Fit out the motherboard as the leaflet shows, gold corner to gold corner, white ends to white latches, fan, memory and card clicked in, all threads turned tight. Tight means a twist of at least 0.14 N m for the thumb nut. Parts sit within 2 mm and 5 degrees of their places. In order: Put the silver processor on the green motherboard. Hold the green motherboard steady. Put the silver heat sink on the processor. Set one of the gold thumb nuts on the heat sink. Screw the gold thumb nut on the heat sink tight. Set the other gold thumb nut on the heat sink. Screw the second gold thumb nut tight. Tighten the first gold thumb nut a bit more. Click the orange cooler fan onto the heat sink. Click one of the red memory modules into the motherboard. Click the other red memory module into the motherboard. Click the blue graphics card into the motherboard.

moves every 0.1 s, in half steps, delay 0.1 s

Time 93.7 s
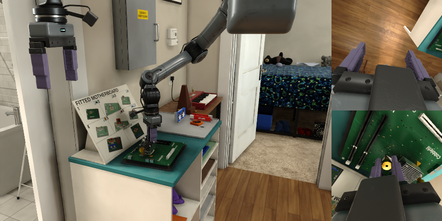C517 R486623538500600500547500412020e537523582 L443529401500600500522500598094e499441358

R500500500500500500495
hold
R500500500500514500500
R500500500500542500500
R500500500500572500500
R500500500500596500500
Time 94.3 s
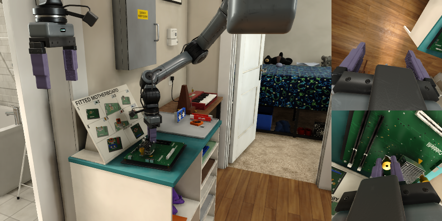C517 R486623538500600500526500403020e539525581 L443529401500600500522500598094e499441358

R500500500500610500500
R500500500500614500500
R500500500500614500500e533532477
R498500499500614500500
R498500499500614500500
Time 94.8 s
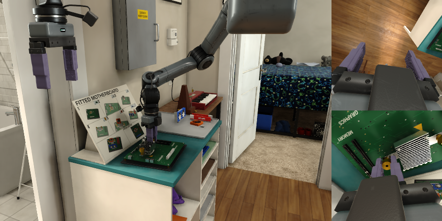C517 R486623538500600500429500430020e547533576 L443529401500600500522500598094e499441358

R498500499500614500500
R498500499500614500500
R498500499500612500500e536530459
R498500499500612500500
R498500499500614500500
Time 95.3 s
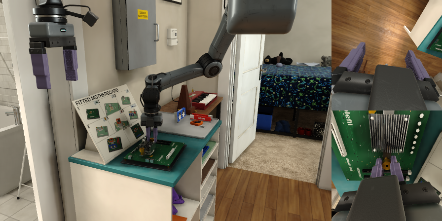C517 R486623538500600500405500530020e557541566 L444529401500600500522500598094e499441358

R498500499500614500500
R498500499500614500500
R498500499500612500500
R498500499500612500500
R498500499500614500500
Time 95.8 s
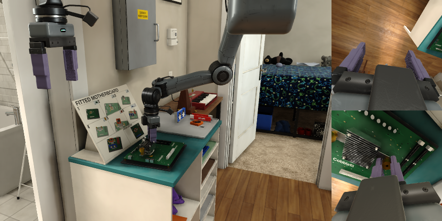C517 R486623538500600500483500599020e567546553 L444529401500600500522500598094e499441358

R498500499500614500500
R497500501500612500500
R497500501500612500500
R497500501500612500500
R497500501500614500500
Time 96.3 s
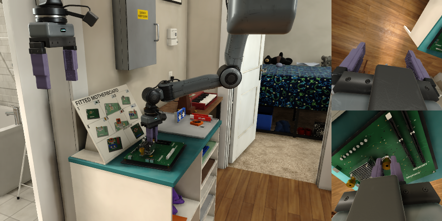C517 R486623538501600500580499560020e573548544 L444529401500600500522500598094e499441358

R497500501500614500500
R497500501500612500500
R497500501500612500500
R497500501500612500500
R499500502500612500500
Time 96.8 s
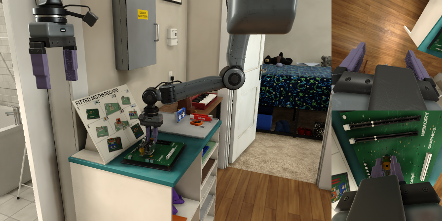C517 R486623538501600500590499457020e573548537 L443529401500600500522500598094e499441358

R499500502500612500500e489496475
R499500502500612500500
R499500502500612500500
R499500502500602500500
R499500502500584500500e482494471
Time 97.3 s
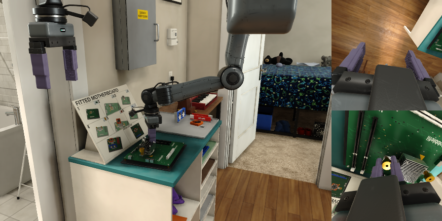C517 R486623538500600500505500400020e568546528 L443529401500600500522500598094e499441358

R500500500500556500500
R500500500502524501500
hold
R500500500500500500500
hold
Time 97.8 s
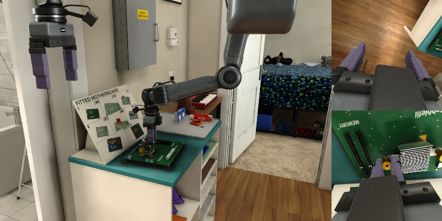C517 R486623538500600500471500404020e566546526 L443529401500600500522500598094e499441358

hold
R500500500500500500510
R500500500500500500508
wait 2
R500500500500484500500
R500500500500456500500
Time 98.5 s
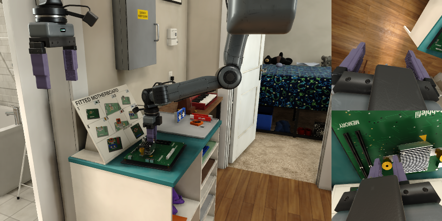C517 R486623538500600500475500403028e567546526 L443529401500600500522500598094e499441358

R499500502500426500500
R499500502500402500500
R500500500500388500500
R500500500498386499500
R501502498498386499500
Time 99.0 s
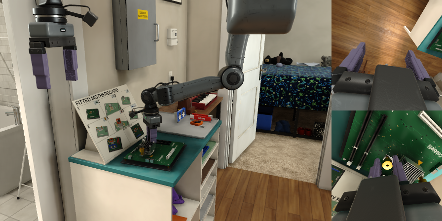C517 R485623538500600501553500415028e571547533 L443529401500600500522500598094e499441358

R500500500497386501500
R500500500497386501500e512502529
R500500500500386500500
R499500502500386500500
R498500499498386499500
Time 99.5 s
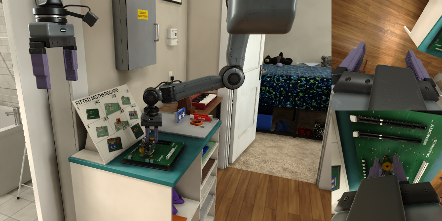C517 R486623538500600501598499521028e573548543 L443529401500600500522500598094e499441358

R500500500498386499500
R500500500498386499500
R500500500498386499500
R498498499500386500500
R500500500500386500500
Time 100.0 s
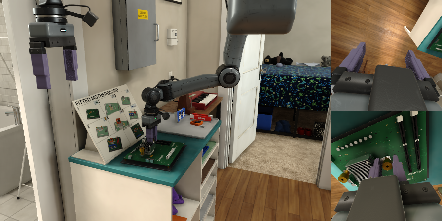C517 R485623538500600500536500593028e571547548 L443529401500600500522500598094e499441358

R500500500498386499500e467488542
R500500500498386499500
R500500500500386500500
R500500500501386498500
R500500500501388498500
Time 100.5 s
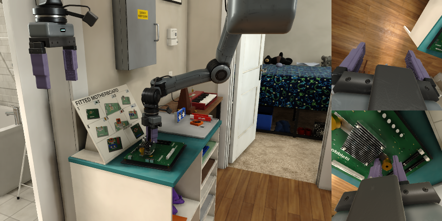C517 R486623538500600501432499574028e562544560 L443529401500600500522500598094e499441358

R498500499498386499500
R502500501498386499500
R502500501500386500500
R500500500500386500500
R498500499500386500500
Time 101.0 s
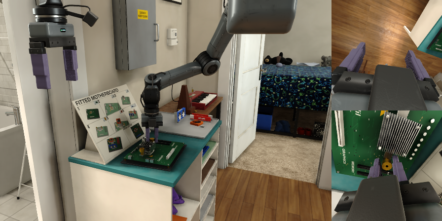C517 R486623538499600500404500473028e551536573 L443529401500600500522500598094e499441358

R500500500500386500500
R500500500499396497500e475478519
R500500500499414497500
R500500500500444500500
R500498500500476500500
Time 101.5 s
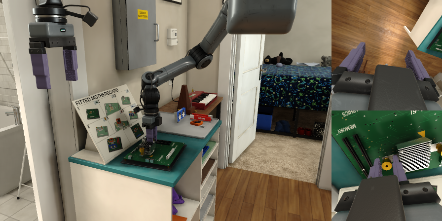C517 R485624538500600500465500406028e543529579 L443529401500600500522500598094e499441358

R501500498500494500500
hold
R500500500
R500500500500502500495
hold
R500500500
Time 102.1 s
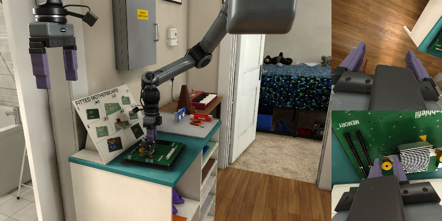C517 R486624538500600500470500404028e542529580 L443529401500600500522500598094e499441358

hold
R500500500500500500495
hold
R500500500500500500495
hold
R500500500500514500500
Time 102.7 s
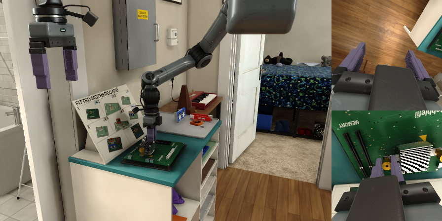C517 R486624538500600500470500404020e543529580 L443529401500600500522500598094e499441358

R500500500500542500500
R500500500500572500500
R500500500500596500500
R500500500500608500500
R500500500500610500500
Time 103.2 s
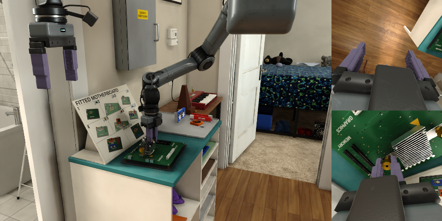C517 R486624538500600500427500431020e546532577 L443529401500600500522500598094e499441358

R498500499500612500500e535530465
R498500499500612500500
R498500499500612500500
R498500499500610500500
R498500499500612500500
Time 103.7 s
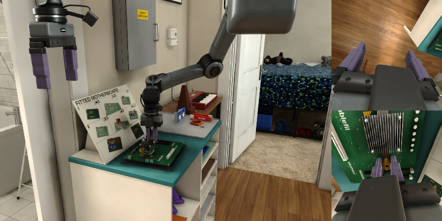C517 R486624538500600500409500540020e557541565 L444529401500600500522500598094e499441358

R498500499502612501500
R498500499502612501500
R498500499500610500500
R498500499499610502500
R498500499499612502500
